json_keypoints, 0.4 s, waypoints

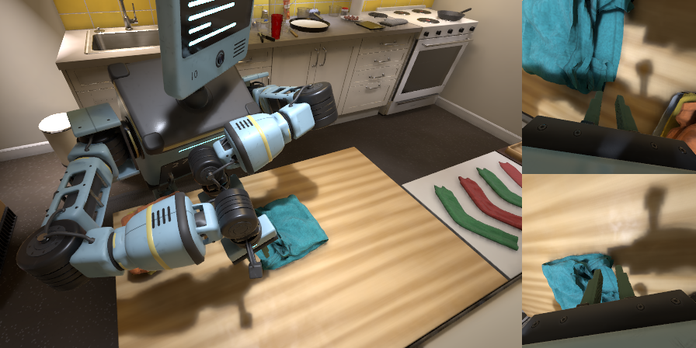R 528 -47 70, 4 27 -96, -15 -95 -28, 24. L 378 -26 58, 10 26 -96, -13 -95 -28, 24. Base. Camera 781 -255 648, -58 45 -68, 59 81 4
{"right": {"points": [524.0, -79.5, 185.8, 531.6, -25.8, 76.5, 525.2, -67.4, 64.4]}, "left": {"points": [365.9, -57.4, 173.4, 375.2, -46.6, 52.3, 380.8, -4.8, 64.4]}, "base": [0.0, 0.0, 0.000]}

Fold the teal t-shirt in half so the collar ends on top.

{"right": {"points": [531.2, -29.8, 211.5, 530.8, 23.0, 97.9, 519.8, -47.2, 88.0]}, "left": {"points": [374.1, -12.3, 200.0, 393.8, -31.8, 78.1, 402.9, 36.7, 88.7]}}
